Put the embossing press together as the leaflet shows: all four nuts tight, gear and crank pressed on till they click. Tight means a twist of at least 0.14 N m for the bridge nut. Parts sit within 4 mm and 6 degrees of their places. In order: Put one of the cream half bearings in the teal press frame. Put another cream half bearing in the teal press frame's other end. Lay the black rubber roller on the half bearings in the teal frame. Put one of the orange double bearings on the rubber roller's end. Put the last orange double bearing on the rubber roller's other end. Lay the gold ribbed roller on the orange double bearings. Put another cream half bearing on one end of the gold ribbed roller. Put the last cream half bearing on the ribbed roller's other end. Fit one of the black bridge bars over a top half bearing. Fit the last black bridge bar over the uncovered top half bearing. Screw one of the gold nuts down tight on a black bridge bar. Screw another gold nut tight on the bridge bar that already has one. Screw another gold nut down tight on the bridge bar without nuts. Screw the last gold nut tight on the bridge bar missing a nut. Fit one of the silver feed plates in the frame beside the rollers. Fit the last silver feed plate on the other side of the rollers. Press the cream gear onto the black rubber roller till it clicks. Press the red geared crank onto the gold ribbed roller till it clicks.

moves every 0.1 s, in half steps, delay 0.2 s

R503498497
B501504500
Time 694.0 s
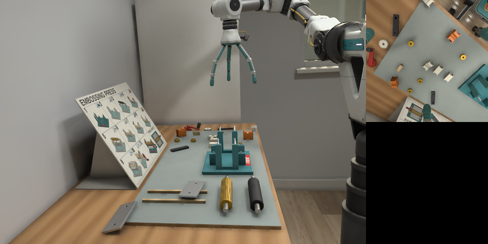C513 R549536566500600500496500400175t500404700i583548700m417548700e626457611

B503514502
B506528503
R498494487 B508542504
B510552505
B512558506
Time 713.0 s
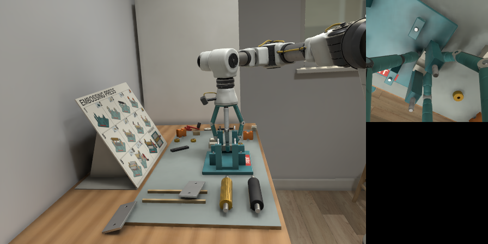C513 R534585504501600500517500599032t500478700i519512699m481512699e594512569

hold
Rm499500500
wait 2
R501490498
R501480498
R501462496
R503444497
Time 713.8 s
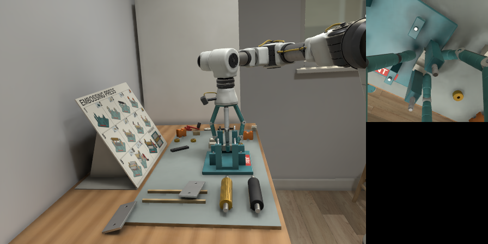C513 R534585504501600500517500599041t500473699i523513699m477513699e594512569

R503426497
R503416499e503476503
R506412506500502500500
R513418519500506500500t500498500i502501500m498501500
R526438542500512500500
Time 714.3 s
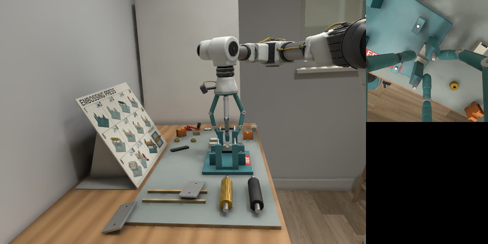C513 R534574504500600500517500599041t500473699i523513699m477513699e593510569

R541462568500518500500
R555490596500524500500
R567514617500528500500
R572528629501532498500
R574536634503534499500
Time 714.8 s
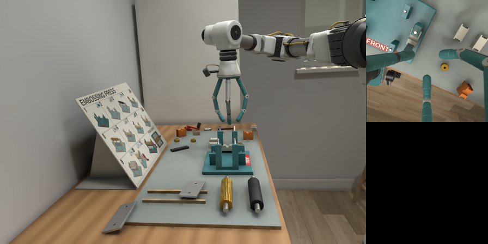C513 R539563514500600499525501597045t500471699i525514699m475514700e605505571

R576538634502534501500
R576540634502534501500e645466480
R576538634502534501500e628472474
R576540636502534501500e617476471
R576540636502536501500e600478470
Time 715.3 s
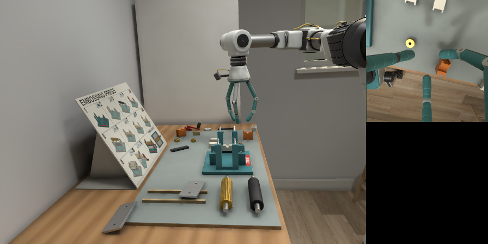C513 R553570540500600499546500589045t500471699i525514699m475514700e636498571

R576540634502534501500e588482470
R571536624502532501500
R563532609502528501500
R549524583502522501500
R536516558502516501500
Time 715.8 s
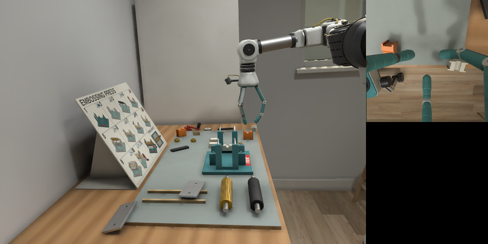C513 R567579567500600499566500575045t500471699i525514699m475514700e656494566

R521508532
hold
hold
hold
R501496498500500500500
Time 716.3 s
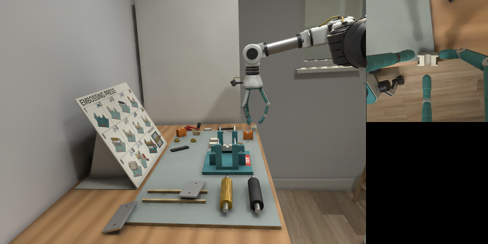C513 R574583579500600500574500568045t500471699i525514699m475514700e661492564

hold
R501498498
R501502498
R499508497
R499516497
R499522497
R499526497e490512505
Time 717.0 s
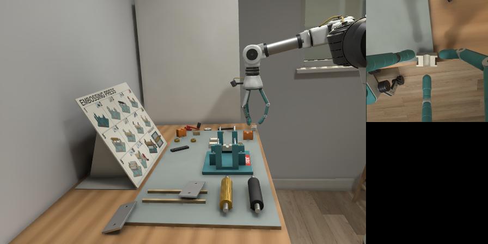C513 R574584579500600500574500568045t500471699i525514699m475514700e661492564

R501526498
R501522498500500500500
R501516498
hold
hold
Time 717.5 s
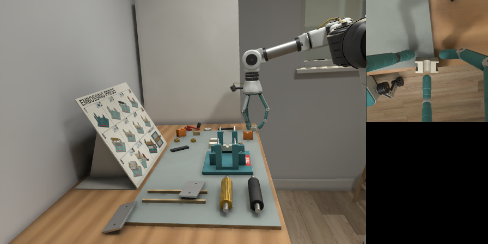C513 R573589579500600500574500568045t500471699i525514699m475514700e659494564

hold
Rt500502500i498499500m503499500
Rt500508500i493496500m507496500
Rt500507500i495497500m505497500
Rt500504499i494497498m506497498
Rt500501500i499499500m502499500
